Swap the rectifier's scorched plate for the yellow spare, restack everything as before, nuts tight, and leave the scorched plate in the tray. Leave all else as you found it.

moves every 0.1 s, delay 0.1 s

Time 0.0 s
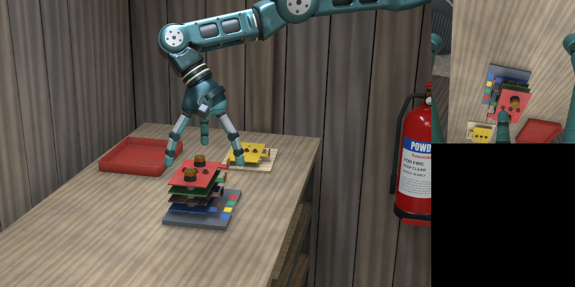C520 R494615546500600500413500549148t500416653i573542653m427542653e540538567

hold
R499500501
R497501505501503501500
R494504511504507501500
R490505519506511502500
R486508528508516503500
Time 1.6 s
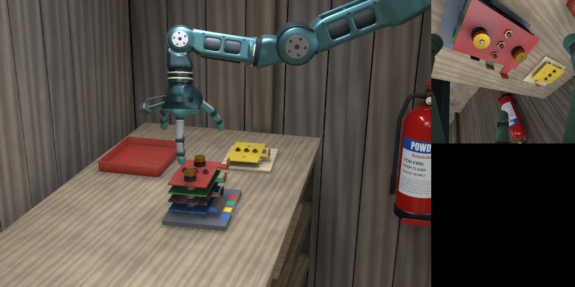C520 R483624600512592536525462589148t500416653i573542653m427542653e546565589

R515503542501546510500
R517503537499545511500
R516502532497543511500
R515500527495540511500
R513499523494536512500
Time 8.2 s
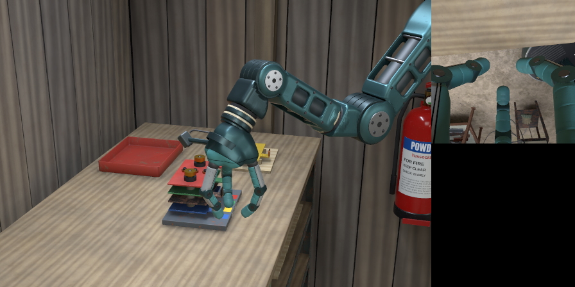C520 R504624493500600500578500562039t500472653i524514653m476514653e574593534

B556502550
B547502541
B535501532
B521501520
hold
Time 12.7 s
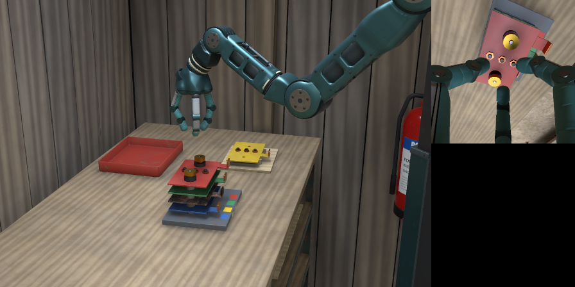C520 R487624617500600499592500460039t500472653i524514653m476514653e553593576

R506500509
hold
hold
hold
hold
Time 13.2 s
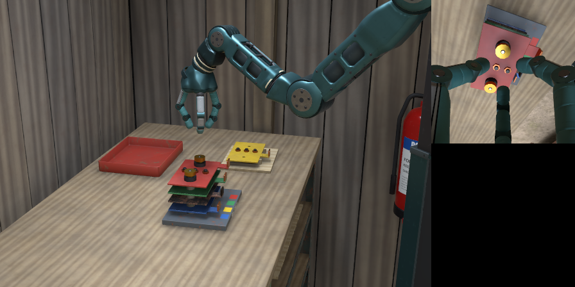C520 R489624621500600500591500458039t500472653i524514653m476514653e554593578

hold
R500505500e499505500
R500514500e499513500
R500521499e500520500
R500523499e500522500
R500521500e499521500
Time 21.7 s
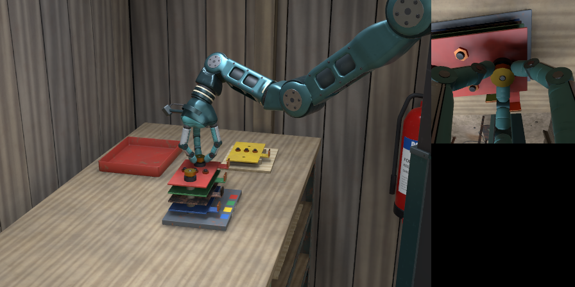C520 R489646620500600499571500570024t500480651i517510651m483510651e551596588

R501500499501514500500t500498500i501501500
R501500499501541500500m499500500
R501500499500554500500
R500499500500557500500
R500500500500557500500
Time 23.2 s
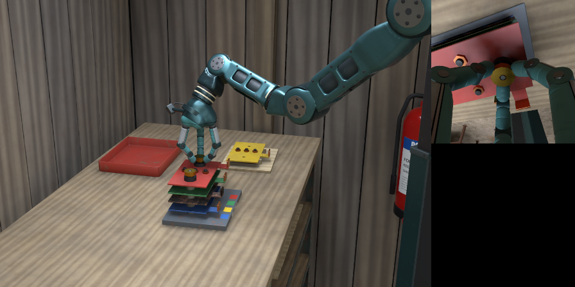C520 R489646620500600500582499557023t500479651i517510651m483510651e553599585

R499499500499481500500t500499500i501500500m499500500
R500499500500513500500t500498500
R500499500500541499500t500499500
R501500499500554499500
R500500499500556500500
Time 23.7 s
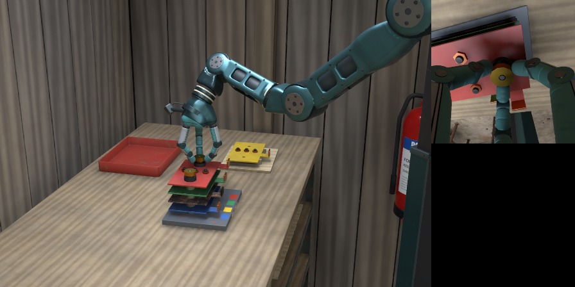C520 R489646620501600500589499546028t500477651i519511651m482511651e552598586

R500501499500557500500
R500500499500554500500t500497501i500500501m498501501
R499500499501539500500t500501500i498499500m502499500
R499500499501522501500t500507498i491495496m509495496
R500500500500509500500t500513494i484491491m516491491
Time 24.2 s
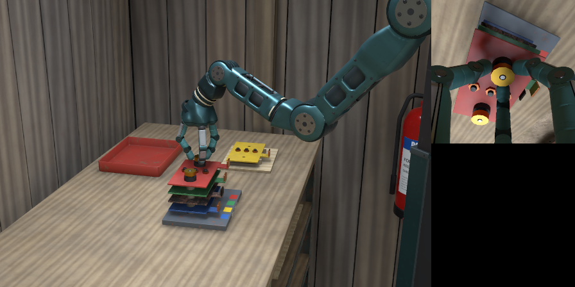C520 R489646620500600500593500463028t500476652i519511652m482511652e556607576

Rt500512495i483490491m517490491
R500500500500500500500
Ri485491492
R499499500500496500500m515491492
R500500500500477500500t500510496i486492493
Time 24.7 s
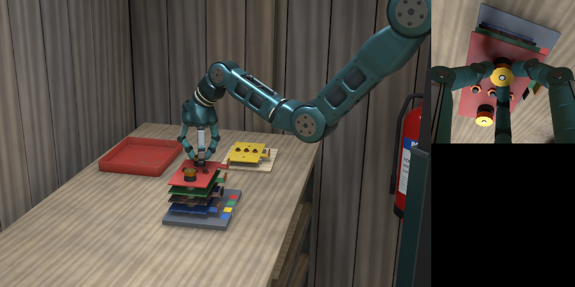C520 R489646620500600499591500459023t500479651i517510651m483510651e557607576

R500500500500457500500t500509496m514492493
R500500500500446500500
R500500500500443500500i487492493m513492493
R500500500500442500500
R499500499499446500500t500507497i490494495m510494495
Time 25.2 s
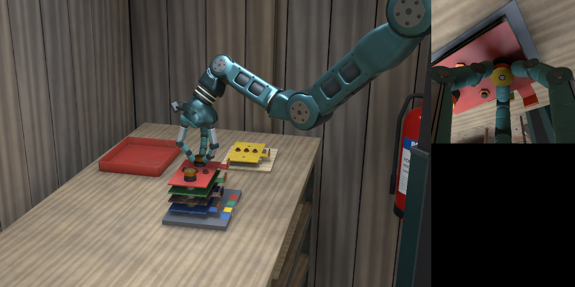C520 R489646620501600500592499540023t500479651i517510651m484510651e555602583

R499499499499461501500t500502499i496498498m503498498
R500499499499482501500t500499500i501500500m499500500
R500500499500514500500
R500500499501541499500t500499500
R500500499501554500500
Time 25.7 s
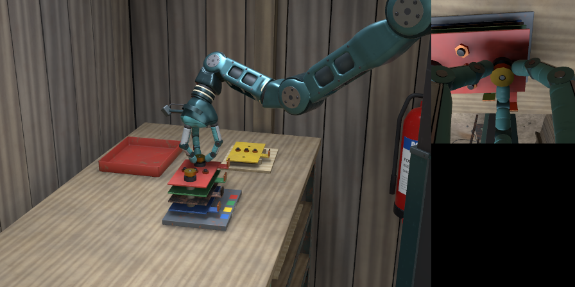C520 R489646620501600499577500563027t500478651i518511651m482511651e551595589

R500499499500557500500
R500500500500557500500
R500500500500554500500t500500501i502501501m500500501
R500500500501539500500t500502501m498501501
R499500499501519500500t500498501i501500500m499500500
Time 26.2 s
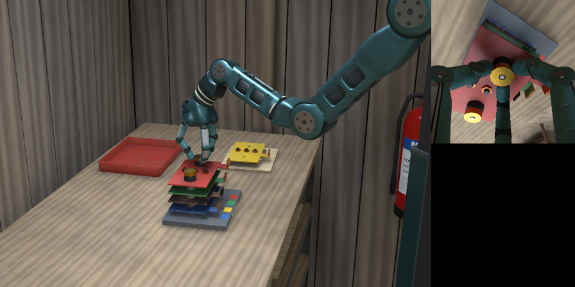C520 R489646620500600499596500471029t500477652i520511652m481511652e556606578

R500501500501487500500t500503499i494496498m506497498
R501501500500459500500t500507497i488493495m511493495
R500499501500445500500t500512495i483490492m516491492
R500499501500443500500
R499499501499443501500
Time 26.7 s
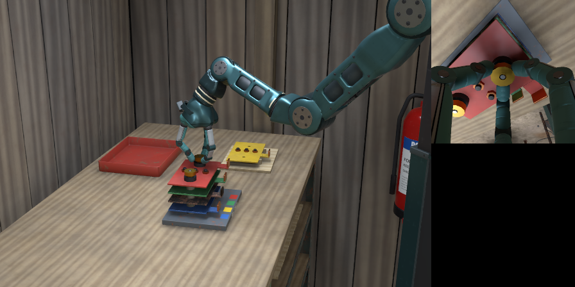C520 R489646619501600500598499520023t500479651i517510651m484509651e556604580

R499499501499446501500t500507497i489494495m510494495
R499499500499460501500t500502499i496498498m504498498
R499498500499481500500t500499500i501500500m499500500
R499499500500513500500t500498500
R499499500500540500500i501500500m499500500
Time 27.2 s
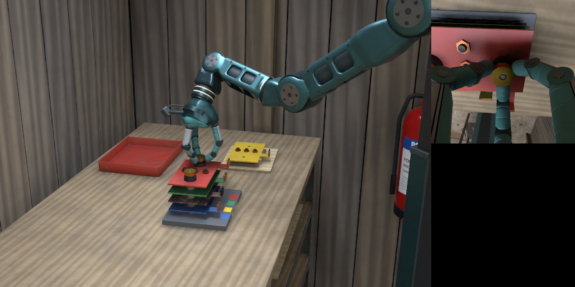C520 R489646620500600500567500574026t500478651i518511652m482510652e550593589

R500500499500554500500
R500500499500557500500
R500500499500557500500t500501500
R500500499500554500500t500500501i499500501m499501501
R500500499500539500500i499499500m502499500
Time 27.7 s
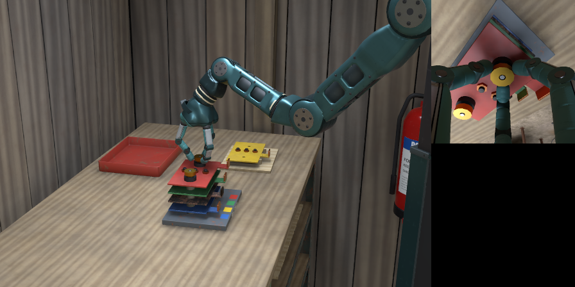C520 R489646620500600499599500487028t500477651i519511652m481511652e556605579

R500500499500518500500t500505498i492495496m508495496
R500500500500486500500t500510496i486492493m514492493
R500500500500459500500t500508497i488493495m511494495
R500500500500445500500t500506498i490494496m509495496
R500500500500443500500i490494495
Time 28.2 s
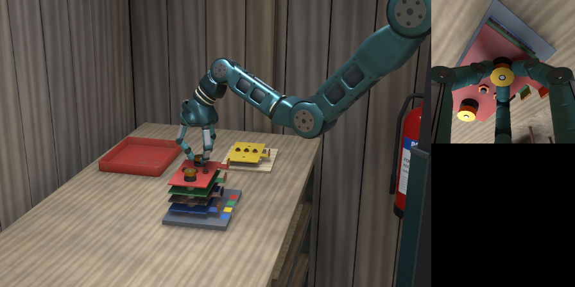C520 R489646620501600500600499499024t500479651i517510652m483510651e556606579

R500500500500443500500t500508497i488493494m511494495
R499500499499446501500t500507497i490494495m509495496
R499499499499461501500t500502499i497498499m503498499
R500499499499482500500t500499500i501500500m499500500
R500500499500514500500t500498500i501501500m499501500
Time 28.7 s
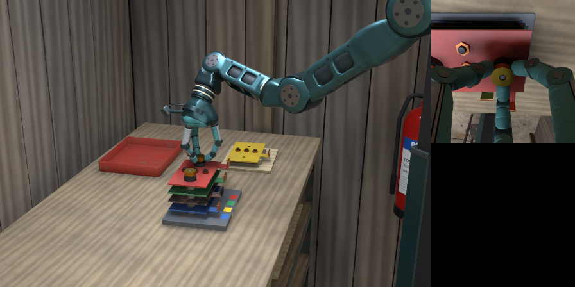C520 R489646620500600499566500575025t500478651i518511652m483510652e550594589

R500500499501541500500
R501500499501554500500
R500499499500557500500
R500500500500557500500t500501500
R499500500500554500500t500498501i501501501m501500501
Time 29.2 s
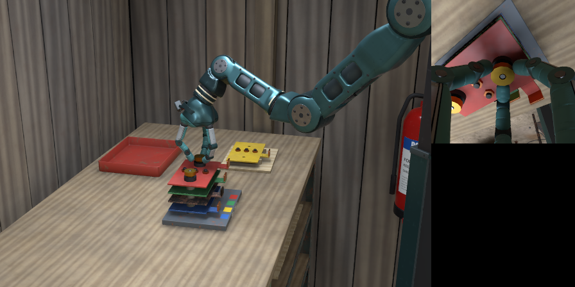C520 R489646620500600499600500507028t500476651i520511652m482511652e555603582

R499500500500539500500t500502499i495497498m504498498
R499500499501518500500t500507497i489494495m511494495
R500500500501486500500t500512496i484491492m516491492
R500500500500459500500t500508497i488493494m512493494
R500500501500446500500t500505498i490494495m508495496
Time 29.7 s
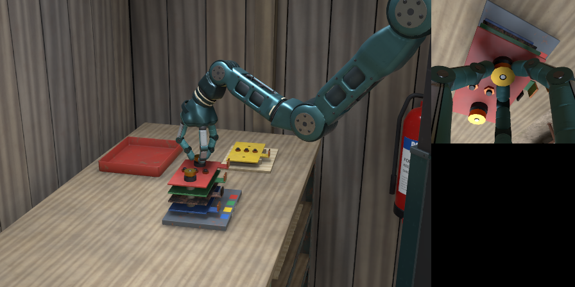C520 R489646619500600500598500480024t500479651i518510651m484509651e557607577

R500500501500444500500t500505498m509495496
R500500501499443500500t500507497i488493494m511494494
R500500500499446500500t500506498i490494496m509495496
R500499500499460501500t500502500i497498499m503498499
R499499500499481501500t500499500i501500500m499500500
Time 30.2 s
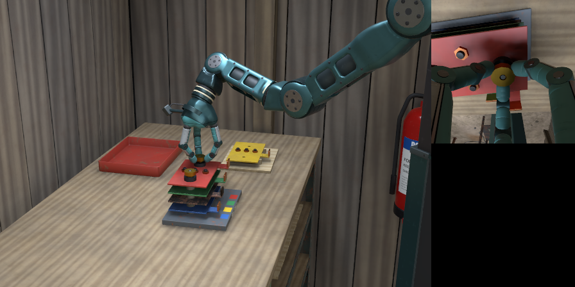C520 R489646620500600500572499570024t500479651i518510651m483510651e551596587

R500500500499513500500t500499500
R500500500500541499500
R501500499500554499500
R500500498500557500500
R500500499500557500500
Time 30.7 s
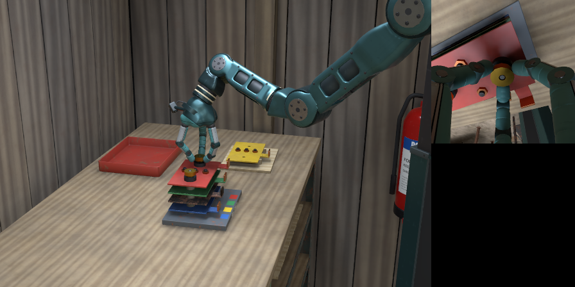C520 R489646620501600500596499527027t500477651i519511652m482511652e554601584

R500500499500554500500t500497501i500500501m499501501
R500500500500539500500t500501500i498499499m502499499
R499501499500518500500t500507498i491495496m509495496
R500500500500486500500t500512495i485491492m515491492
R500500499500459500500t500508496i488493494m512493494
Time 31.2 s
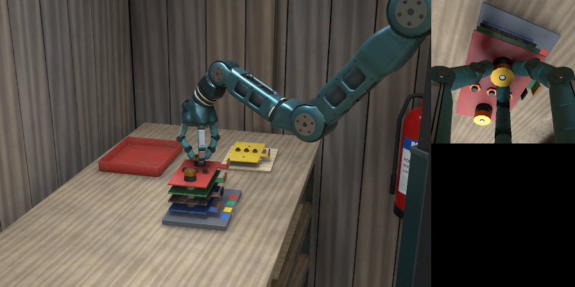C520 R489646620500600499593499464025t500479651i518510651m483510651e556607576

R500500500500446500500t500508496i487493494m512493494
R500500500500443500500t500509496i487492493m512493494
R500499500500442501500
R499499499499446501500t500507497i490494495m510494495
R499499499499461501500t500502499i496498498m503498498
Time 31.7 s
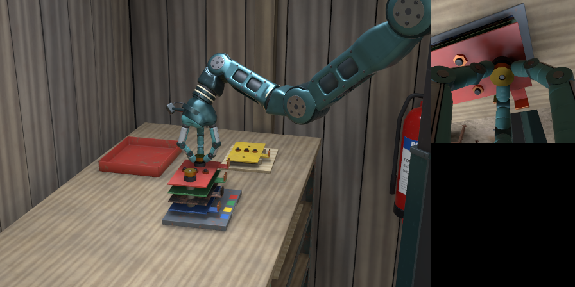C520 R489646620501600500587499549023t500479651i517510651m484509651e553599585

R499499499500482500500t500499500i501500500m499500500
R500499499500514500500
R500500499500541499500
R501500499500554500500
R500500499501557500500
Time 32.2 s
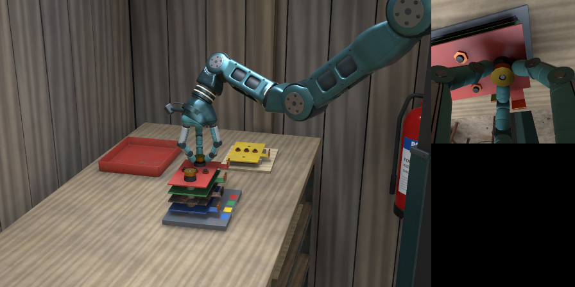C520 R489646620501600499588500547027t500477651i519511651m482511651e552598587

R500500500501557500500
R500500500500554500500t500497501i502501501m500500501
R500500500500539500500t500501500i496498499m503498499
R499500499501522500500t500507498i490494496m510494496
R499500500501510500500t500512495i485491492m515491492
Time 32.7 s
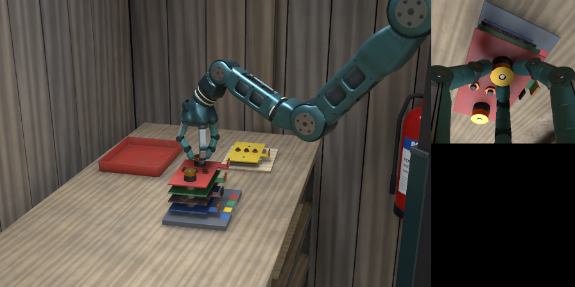C520 R489646620500600499593499463027t500476651i518511651m482510652e556607577

Rt500506498i491495496m509495496
hold
Rt500506498i490494495m510494495
R500500500500496500500t500509496i487493493m512493493
R500500500500477500500
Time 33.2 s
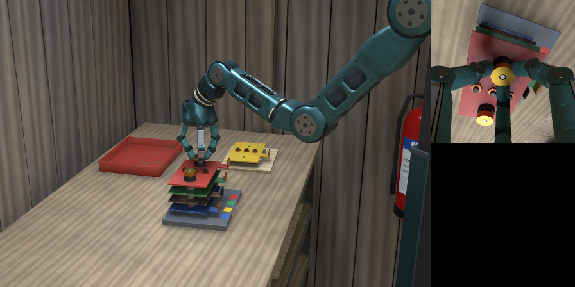C520 R489646619500600500591500459024t500478651i517510651m483510651e556607575

R500500500500456500500m512493494
R500500501500445500500
R500500501499443500500i487492493m512493494
R500500501499443500500
R499500500500446501500t500507497i490494495m509495495
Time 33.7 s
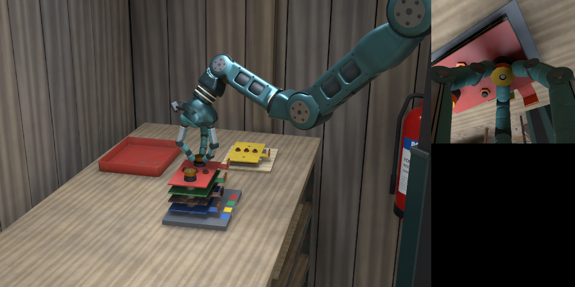C520 R489646620501600500592499540024t500479651i517510651m484509651e555602583

R499499500500461501500t500502499i496498498m503498498
R499499500499481500500t500499500i501500500m499500500
R499500500500514500500
R500500499501541500500
R501500499500554500500
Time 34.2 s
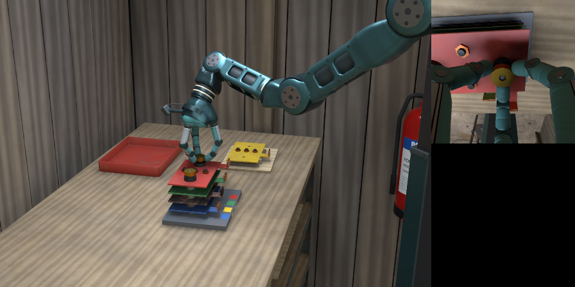C520 R489646620500600500577500563027t500477651i518511651m481511651e550594589

R501500499500557500500
R500500499500557500500
R499500500500554500500t500497501i500500501m498501501
R499500500500539500500t500500501i499499500m501499500
R500500499501518500500t500505499i492495497m508496497
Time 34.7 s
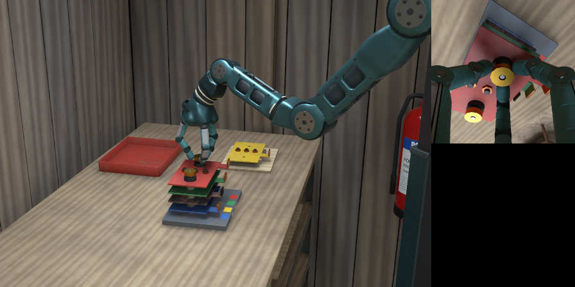C520 R489646620500600499596500471029t500476651i519511652m481511652e557606578

R500500499501487500500t500511496i486492493m514492493
R500500500500459500500t500510495i486492492m514492492
R500500500500445500500t500507497i489494494m510494495
R500500500500443500500t500507497i488493494m511494495
R499499500499443500500t500509497i487493494m512493494
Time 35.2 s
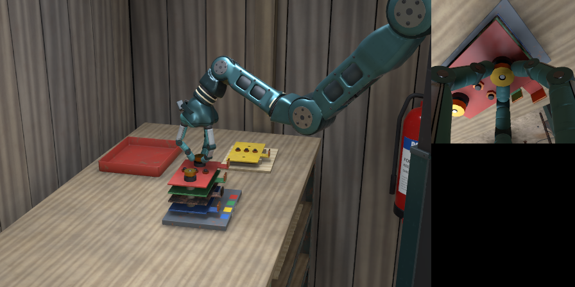C520 R489646620500600500598499520023t500479651i517510651m484509651e556604581

R499499500499446500500t500507497i490494495m509495495
R499499499499461501500t500502499i497498498m503498498
R499499499500482501500t500499500i501500500m499500500
R500499499500514500500
R500500499501541499500
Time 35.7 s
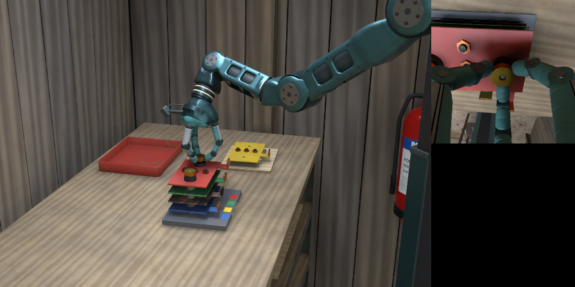C520 R489646620500600499566500575026t500478651i519511651m482510651e550593589

R500500499500554500500
R500500499500557500500
R500500500500557500500
R500500500501554500500t500497501i502501501m500500501
R500500500501539500500t500501500i498499499m502499499
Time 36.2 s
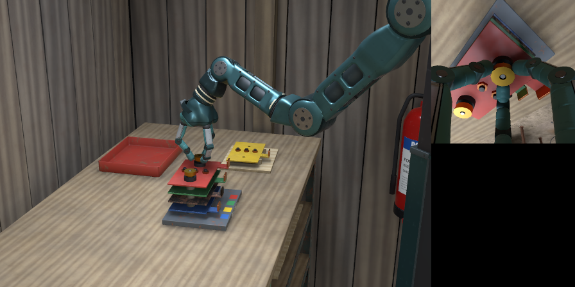C520 R489646620500600499599499487027t500477651i519511651m482511651e556605580

R499500500501519500500t500506498i492495496m508495496
R500500500500487500500t500512496i485491493m514492493
R500500500500459500500t500507497i491495496m509495496
R500500501500445500500t500506498
R500500501500443500500t500507497i490494495m509495496
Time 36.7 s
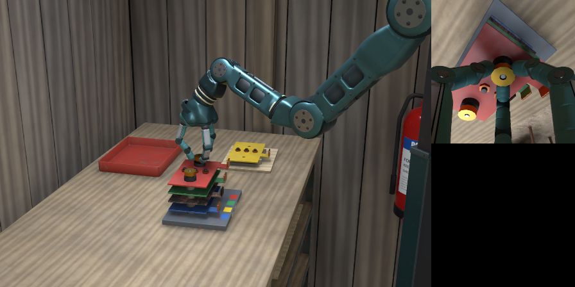C520 R489646620501600500600499499024t500478651i518510651m484509651e556606579

R500500500500443501500t500508497i488493495m511494495
R500500500499446501500t500507497i490494496m509495496
R499500500499460500500t500502499i497498499m503498499
R499500500499481500500t500499500i501500500m499500500
R500500500500514500500t500499500
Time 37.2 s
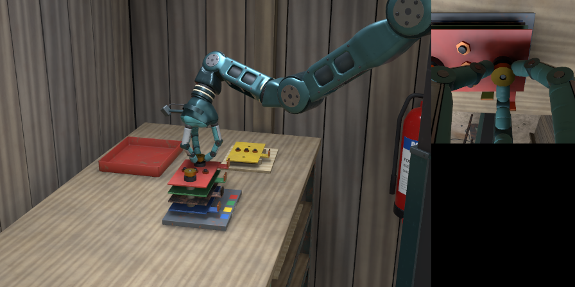C520 R489646620500600500568500573024t500478651i518510651m483510651e550594589

R500500500500541499500
R500500499500554499500
R500500499500557500500
R500500499501557501500
R500500499501554500500t500498501i500500501m498501501
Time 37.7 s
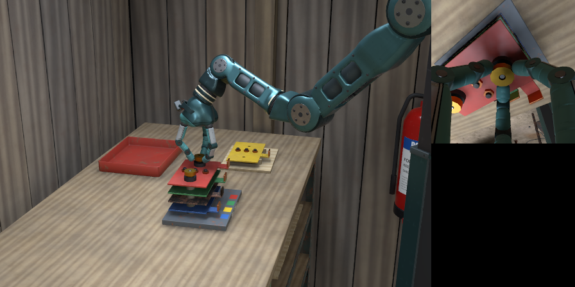C520 R489645620501600499600499507028t500477651i519511651m482511651e555603582

R499500499500539500500t500501500i498499500m501499500
R499500500500518501500t500506498i492495497m508496497
R500500500500486500500t500511496i486492493m514492493
R500500500500459500500t500510495i486492492m515492492
R500500500500446500500t500511496i485492493m514492493
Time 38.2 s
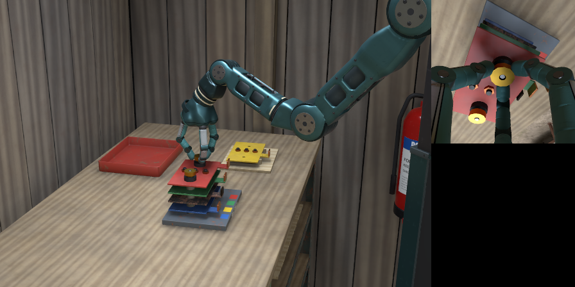C520 R489646620501600500598499480024t500479651i517510651m483510651e557607577

R500500500500443500500t500510496i486492493
R500500500500443500500
R499500500499446501500t500508497i489494495m510494495
R499499499499461501500t500503499i496498498m504498498
R499499499499481500500t500499500i501500500m499500500
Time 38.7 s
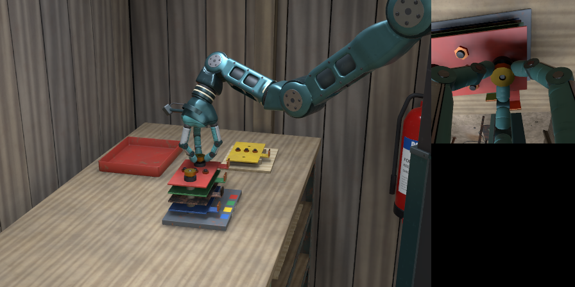C520 R489645620500600500571500570024t500479651i517510651m483510651e551596588

R500500499500514499500t500498500
R500500499501541499500t500499500
R500500499501555500500
R500499499501557500500
R501500500500557500500
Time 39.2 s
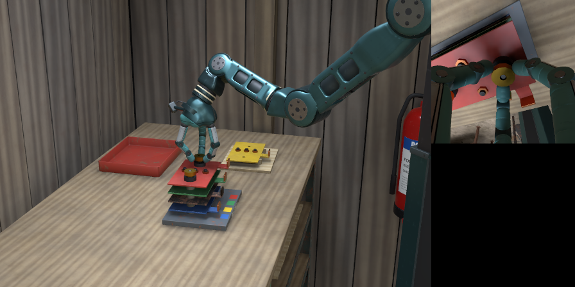C520 R489645620501600500593499538027t500477651i519511652m482511651e554601584

R500500500500554501500t500500501i501501500m500500501
R499500500501539501500i499499499m501500500
R499500500501518500500t500505498i493496497m507496497
R500500500500487499500t500510496i486492494m513492494
R501500500500459500500t500506498i492495497m507496497
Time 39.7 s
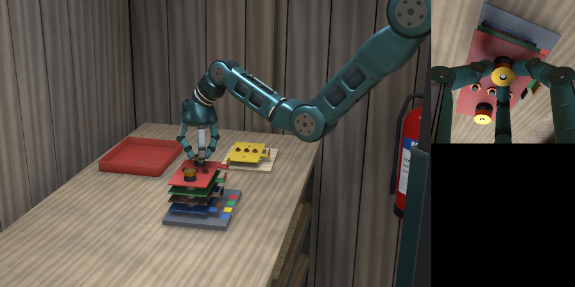C520 R489645620500600499593500465025t500478652i518511651m483510651e556607576

R501500500500446500500t500506498i491495497m507496497
R500500500500443500500t500507497i489494495m509495495
R500500500499443500500t500509496i488493494m511494494
R500500500499446501500t500507497i490494495m509495496
R500500500499461501500t500502499i497498499m503498499
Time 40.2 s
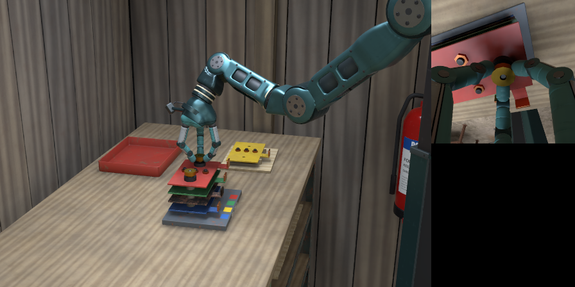C520 R489645620501600500582499557024t500479651i518510651m484509651e553599585

R500499500499481501500t500499500i501500500m499500500
R500500500500513500500t500498500i501501500m499501500
R500500500501541499500
R500500499500555499500
R500500499500557500500
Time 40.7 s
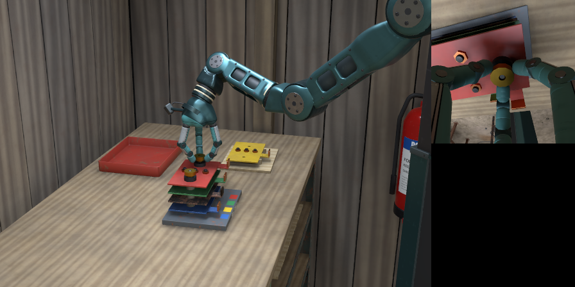C520 R489645620501600500588499547028t500477652i519511652m482511652e552598586

R500500499501557501500
R499500499501554500500t500498501i499500501m498501501
R499500500500539500500t500501500i498499500m502499500
R499500500500522500500t500506498i492495497m508495497
R500500500500509500500t500512495i486492492m515491492
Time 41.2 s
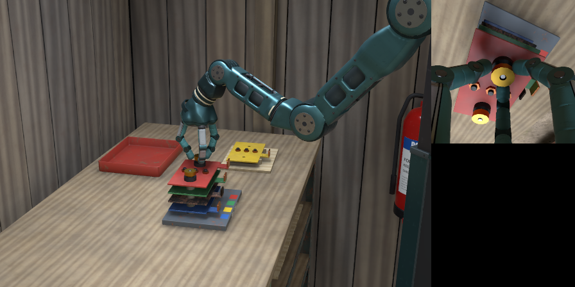C520 R489645620500600499593499463028t500476652i519511652m481511652e556606577

Ri486492492m515491492
hold
hold
R500499500500477500500
R500499500500454500500
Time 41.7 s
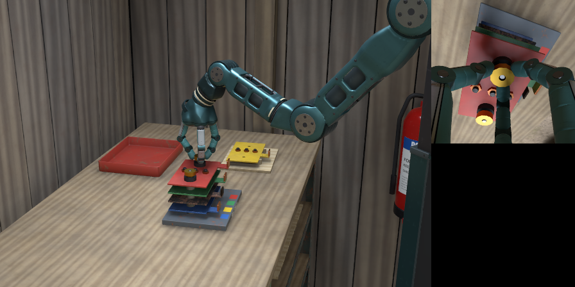C520 R489646620501600499592499462023t500479651i517510651m483510651e556607576

R500499500500444501500t500507497i490494495m511494494
R500499500500444501500t500508497i488493494m512493494
R499499500500443500500t500509496m513492493
R499499500499446500500t500507497i490495495m510494495
R499499499499461501500t500502499i497498498m503498498
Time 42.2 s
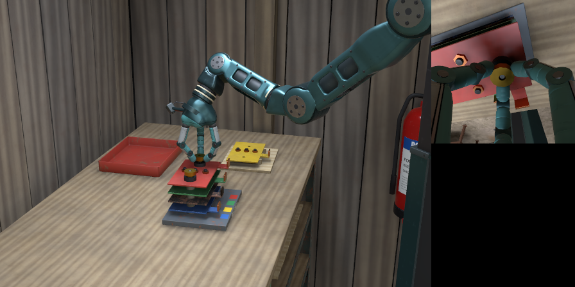C520 R489646620501600500582499557023t500479651i517510651m483510651e553599585

R499499499500482501500t500499500i501500500m499500500
R500499499500513500500
R500499499500541499500
R500500499500555500500
R500500499501557500500
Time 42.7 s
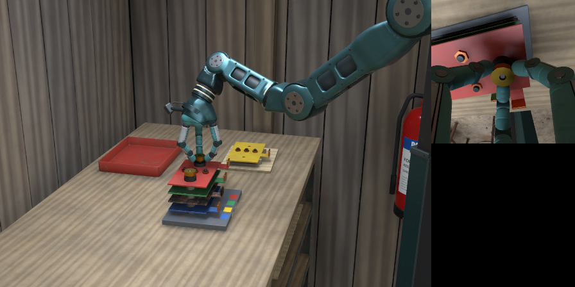C520 R489645620501600499588500547027t500477651i519511651m481511652e552597587

R501501499501557500500
R500501500501554500500t500499502i502501501m499501501
R500500500501539500500t500497502i501501501
R500500500500519500500t500503499i495497498m505497498
R500500500500487500500t500510496i487492494m513492494
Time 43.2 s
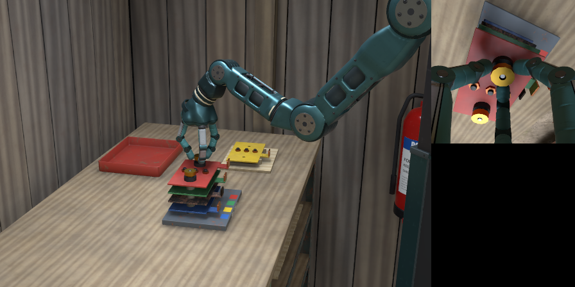C520 R489645620500600499593500464030t500476653i520511652m481511652e556607576

R500500500500459500500t500513495i483490492m516490492
R500500500500445500500t500509496i487493494m512493494
R500500500500443501500t500507497i489494495m510494495
R500499500500443501500t500509496i488493494m511493494
R500499500499446500500t500507497i490494495m509495495
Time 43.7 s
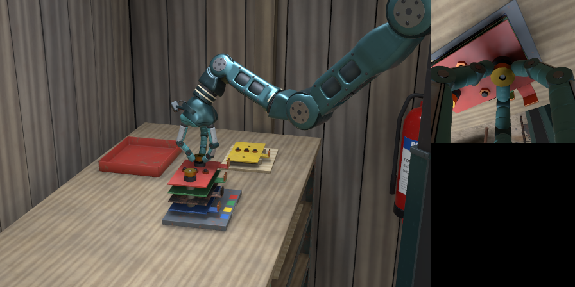C520 R489645620501600500595499530024t500478651i518510651m484509651e555602583

R499499500499461500500t500502499i496498499m503498499
R499499499500482501500t500499500i501500500m499500500
R500499499500514500500t500498500m499500500
R500500499500541500500i501500500
R500500499500554500500
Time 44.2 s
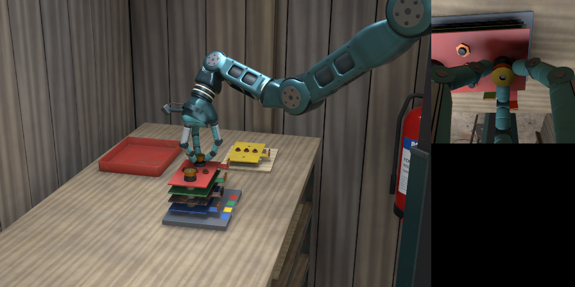C520 R489645620501600499577500563028t500477651i519511652m482510652e550595588

R500500499501557500500t500501500
R500500500501557500500
R500500500500554500500t500500501i499499501m501500501
R499500500500539500500t500501500i497498499m502499500
R499500499500518500500t500506498i491495496m508495496
